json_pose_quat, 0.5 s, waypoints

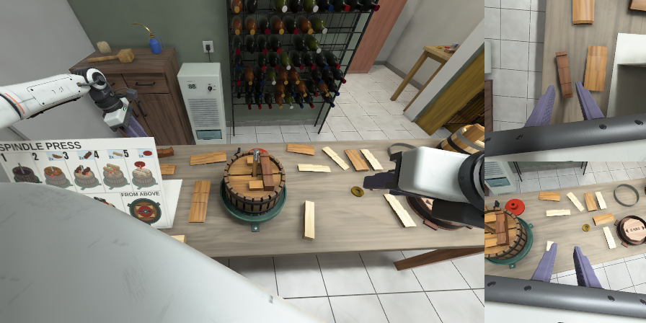R 412 -135 291, 53 8 -85, 14 -99 0, 36. L 431 605 90, 11 -14 -98, -76 -65 0, 44. Base. Camera 140 33 569, 58 27 -76, 43 -91 0
{"right": {"position": [0.412, -0.135, 0.291], "rotation": [0.021, -0.959, -0.066, -0.276], "gripper": 0.036}, "left": {"position": [0.431, 0.605, 0.090], "rotation": [0.039, 0.904, -0.417, 0.080], "gripper": 0.044}, "base": [0.000, 0.000, 0.000]}

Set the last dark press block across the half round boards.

{"left": {"position": [0.435, 0.599, 0.029], "rotation": [0.038, 0.905, -0.417, 0.080]}}
